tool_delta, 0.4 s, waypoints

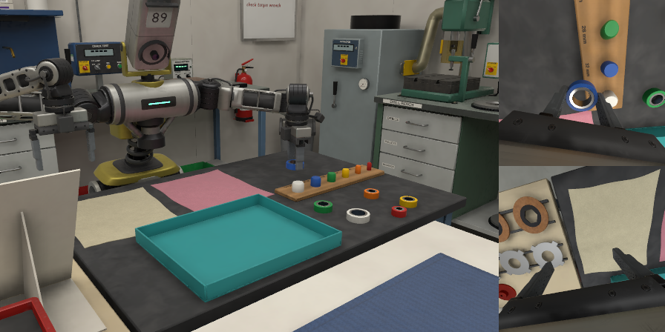R -440 308 1029, 0 100 0, 80 0 61, 110. L 138 398 1295, -1 100 0, 30 1 -95, 52. Base. Camera 473, 0 30 95, 100 0 0

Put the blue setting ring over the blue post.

R500500500 L546542508499501499490 B500500500
